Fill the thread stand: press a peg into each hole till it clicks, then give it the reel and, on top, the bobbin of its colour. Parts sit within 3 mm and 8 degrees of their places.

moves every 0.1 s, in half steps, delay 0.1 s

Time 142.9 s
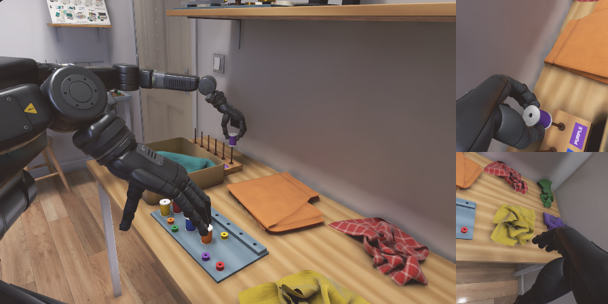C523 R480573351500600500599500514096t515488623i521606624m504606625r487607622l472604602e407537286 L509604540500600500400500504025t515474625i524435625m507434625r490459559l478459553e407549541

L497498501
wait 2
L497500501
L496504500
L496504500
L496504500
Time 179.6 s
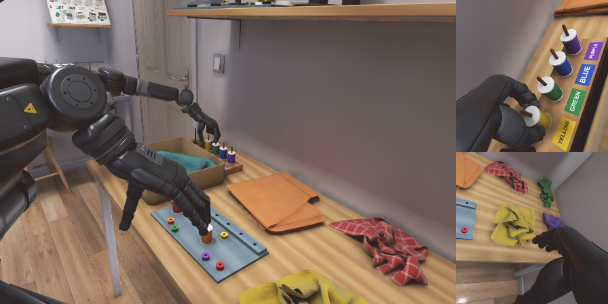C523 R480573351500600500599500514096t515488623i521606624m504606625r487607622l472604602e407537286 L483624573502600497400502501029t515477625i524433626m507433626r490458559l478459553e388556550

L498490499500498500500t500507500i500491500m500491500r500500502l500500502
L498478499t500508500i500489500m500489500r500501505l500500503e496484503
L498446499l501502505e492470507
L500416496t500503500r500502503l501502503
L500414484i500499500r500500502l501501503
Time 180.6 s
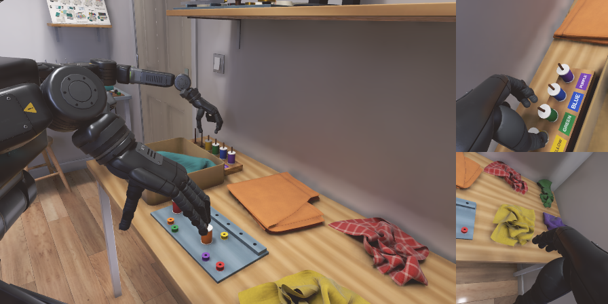C523 R480573351500600500599500514096t515488623i521606624m504606625r487607622l472604602e407537286 L484605556502600499400502499049t515485625i524422626m506421626r490459566l479461559e382547552

L506506378e508494498
L506508378e521494495
L507506379499498502500
L507508379
L507504379
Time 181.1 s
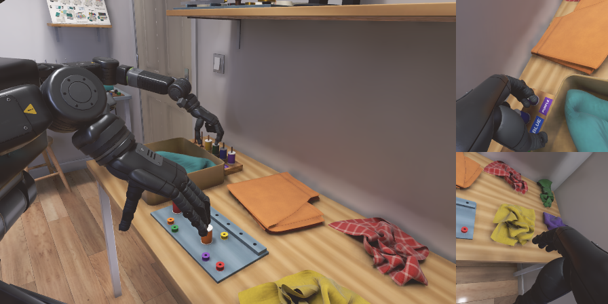C523 R480573351500600500599500514096t515488623i521606624m504606625r487607622l472604602e407537286 L485607526501600499400501498049t515485625i524422626m506421626r490459566l479461559e387546551

L506508380500498500500
L506506380
L506508380e564504471
L506506380500498500500e569500465
L507506379
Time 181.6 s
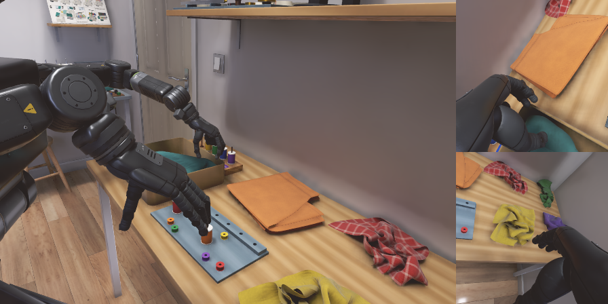C523 R480573351500600500599500514096t515488623i521606624m504606625r487607622l472604602e407537286 L487609496501600499400501497049t515485625i524422626m506421626r490459566l479461559e401548545

L507506379499498502500
L505508379
L505508379
L505508382500498500500e574510431
L506506380e575508422
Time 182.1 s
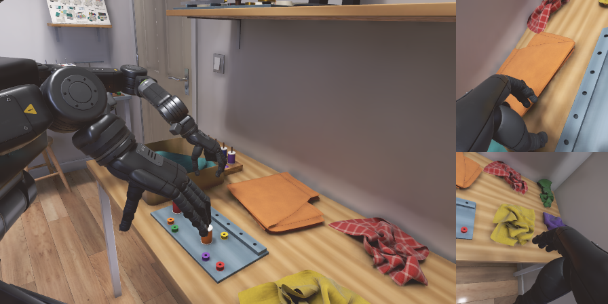C523 R480573351500600500599500514096t515488623i521606624m504606625r487607622l472604602e407537286 L489611466500600499400500496049t515485625i524422626m506421626r490459566l479461559e419551531

L505506382e571508416
L505506379
L505506382500498500500
L504510384
L505516391e545514401
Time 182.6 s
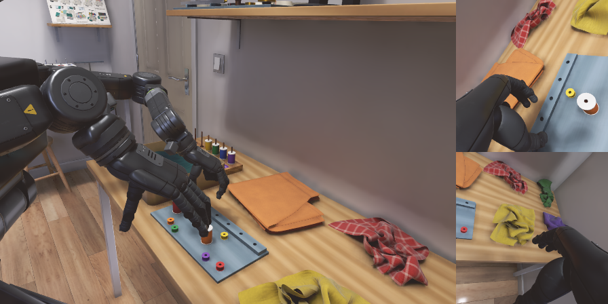C523 R480573351500600500599500514096t515488623i521606624m504606625r487607622l472604602e407537286 L491614437500600499400500494049t515485625i524422626m506421626r490459566l479461559e435555509

L502524412
L502530435
L499534461500500500500
L501526482
L499516497
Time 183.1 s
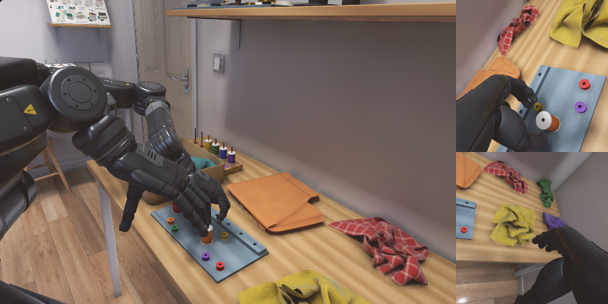C523 R480573351500600500599500514096t515488623i521606624m504606625r487607622l472604602e407537286 L492621422500600500400500494049t515485625i524422626m506421626r490459566l479461559e440559495

hold
hold
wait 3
L498498504
L497498505
hold
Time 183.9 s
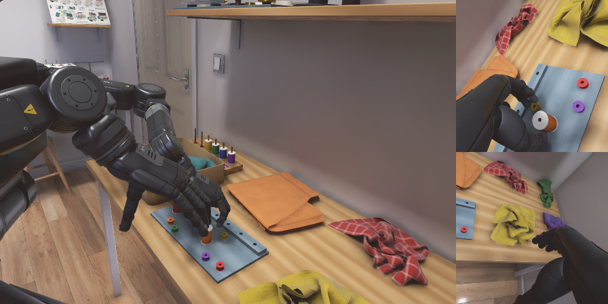C523 R480573351500600500599500514096t515488623i521606624m504606625r487607622l472604602e407537286 L492622422500600499400500494049t515485625i524422626m506421626r490459566l479461559e440560495

hold
hold
L497516501t500496500i500503500m500504500
L497534501t500494500i500506500m500506500
L497540501m500506500
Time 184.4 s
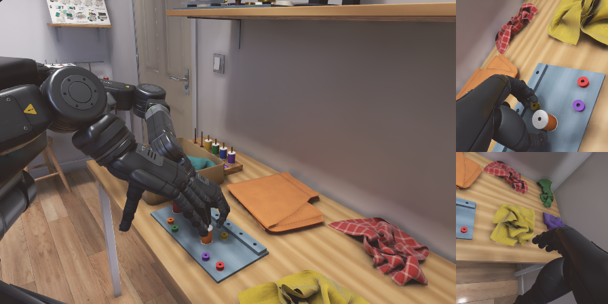C523 R480573351500600500599500514096t515488623i521606624m504606625r487607622l472604602e407537286 L491625422500600500400500494043t515482625i524424626m506424626r490459566l479461559e439562495

L497530501t500495500i500506500m500506500e499512493
L497516501t500495500i500506500m500506500
Lt500495500i500506500m500506500
Lt500495500i500506500m500506500
Lt500494500i500506500m500506500
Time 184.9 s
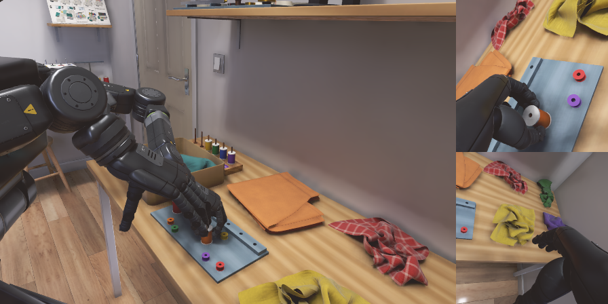C523 R480573351500600500599500514096t515488623i521606624m504606625r487607622l472604602e407537286 L491629422500600500400500494027t515476625i524433626m506433626r490459566l479461559e439564494

Lt500499499i500506499m500502499
Lt500495498i499502499m500503498
Lt501491498i499502499m500503498r500500498l500500498
L499492502t501491498r500500497
L499482502t501493499l500500497
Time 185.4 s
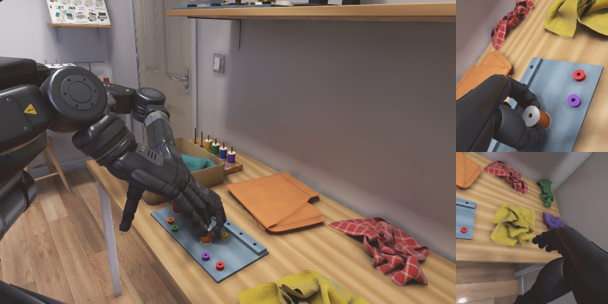C523 R480573351500600500599500514096t515488623i521606624m504606625r487607622l472604602e407537286 L491629422500600500400500494025t515475624i524435626m506434625r490459564l479461558e439564494

L500464504t500494499r500500497
L497444510r499500497l500500498
L494432531
L491428561t500493499r500499498l500499498e488456560
L490440593500498500500e475456582
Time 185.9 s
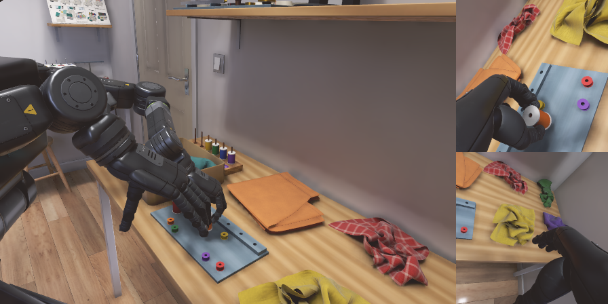C523 R480574351500600500599500514096t515488623i521606624m504606625r487607622l472604602e407537286 L491617428500600500400500494025t515475625i524435626m506434625r490459560l479460555e438557501

L488456610r500499499
L486472618i500503499
L486478618
L486480618e438480587
L486480618e432480582
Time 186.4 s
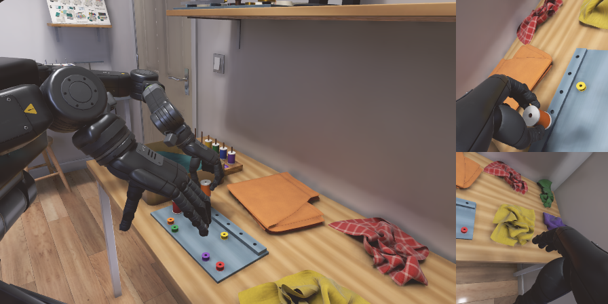C523 R480573351500600500599500515096t515488623i521606624m504606625r487607622l472604602e407537286 L488609455500600499400500494025t515475625i524435625m506434625r490458560l478459554e426551524

L486482618500498500500e428480577
L485482619e425484571
L486482620e424482563
L486480620
L485482619502498501500
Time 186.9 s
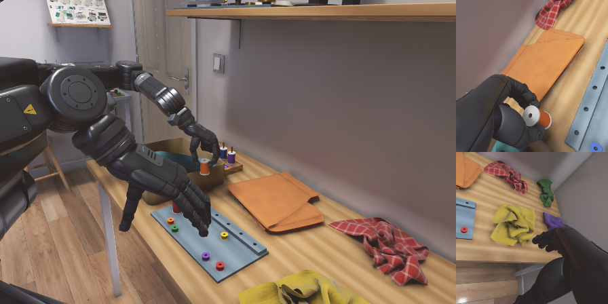C523 R480573351500600500599500514096t515488623i521606624m504606625r487607622l472604602e407537286 L485605484500600499400500493025t515475625i524435625m506434625r490458560l478459554e407547542

L485482619
L487482619
L488480617
L487480619
L487480619500498500500e436488522
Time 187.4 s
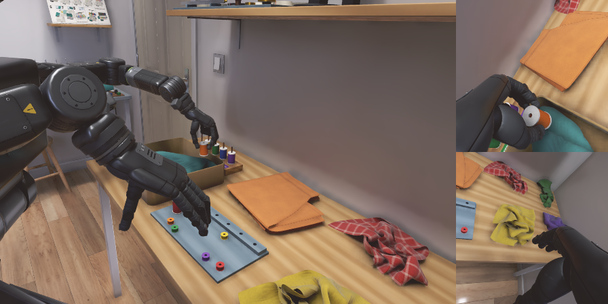C523 R480573351500600500599500514096t515488623i521606624m504606625r487607622l472604602e407537286 L482601514500600500400500492025t515475625i524435625m506434625r490458560l478459554e389546551

L486482618e446488516
L486482618
L487482619
L488482617t501493498r500500499l500500499
L487482619500498500500
